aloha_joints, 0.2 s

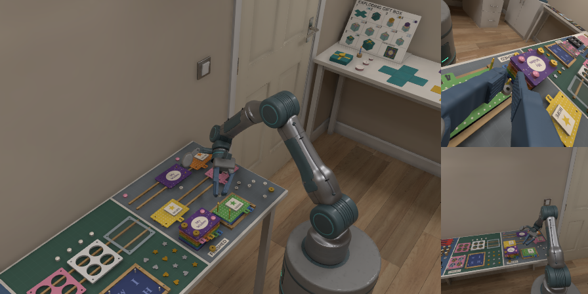R joints 29 40 100 40 94 19, 465 -55 899, -24 86 -44, 94 33 12, 14. Torso joints 58. Base. Camera 90 1227 2148, 22 -76 -61, -95 -31 4
[0.499, 0.689, 1.751, 0.699, 1.633, 0.340, 0.15, 0.058, 0.000, 0.000, 0.000]

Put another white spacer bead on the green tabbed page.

[0.484, 0.675, 1.782, 0.718, 1.615, 0.327, 0.11, 0.058, 0.000, 0.000, 0.000]
